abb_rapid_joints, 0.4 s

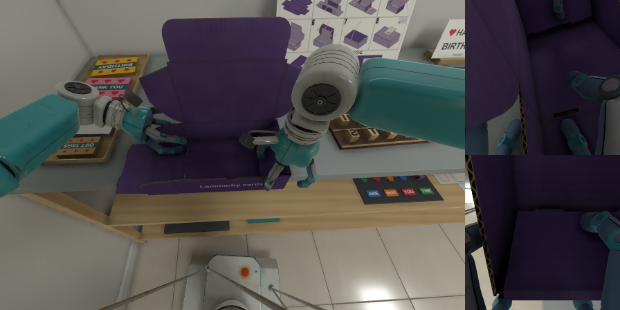R joints 35 23 -64 93 42 -86 107, 350 -97 836, 0 2 -100, 78 -63 -1, 86, tips 0 -53 123, 55 0 123, 0 47 123, -46 0 123. L joints 21 6 7 53 70 -86 17, 435 140 842, 1 -90 -43, -84 -24 49, 62, tips 0 38 123, 38 0 123, 0 -38 123, -37 0 123. Torso joints 602. Base. Head 3 56. Camera 146 3 1184, 57 2 -82, 4 -100 0
T_ROB_R: MoveAbsJ [35.3,22.9,-64.1,92.9,41.5,-85.7,106.8], vmax, fine, tool0;
T_ROB_R: g_MoveTo 86.3;
T_ROB_R: Set_thumb [0.0,-53.1,122.6];
T_ROB_R: Set_index [54.7,0.0,123.0];
T_ROB_R: Set_middle [0.0,46.6,123.1];
T_ROB_R: Set_ring [-46.2,0.0,122.9];
T_ROB_L: MoveAbsJ [21.4,6.4,7.2,52.6,69.6,-86.3,16.6], vmax, fine, tool0;
T_ROB_L: g_MoveTo 61.9;
T_ROB_L: Set_thumb [0.0,37.6,123.2];
T_ROB_L: Set_index [37.9,0.0,123.1];
T_ROB_L: Set_middle [0.0,-37.6,123.1];
T_ROB_L: Set_ring [-37.4,0.0,123.5];
Set_torso [601.5];
Set_base [0.0,0.0,0.0];
Set_head [2.5,55.6];

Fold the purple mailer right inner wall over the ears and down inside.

T_ROB_R: MoveAbsJ [34.9,22.3,-64.8,91.6,40.4,-85.4,107.2], vmax, fine, tool0;
T_ROB_R: g_MoveTo 78.4;
T_ROB_R: Set_thumb [0.0,-52.8,123.5];
T_ROB_R: Set_index [53.6,0.0,122.9];
T_ROB_R: Set_middle [0.0,38.7,123.1];
T_ROB_R: Set_ring [-38.4,0.0,122.9];
T_ROB_L: MoveAbsJ [21.5,6.5,7.7,50.3,69.9,-85.7,13.8], vmax, fine, tool0;
T_ROB_L: g_MoveTo 62.2;
T_ROB_L: Set_thumb [0.0,38.2,123.2];
T_ROB_L: Set_index [35.0,0.0,122.9];
T_ROB_L: Set_middle [0.0,-38.0,123.1];
T_ROB_L: Set_ring [-61.1,0.0,121.6];
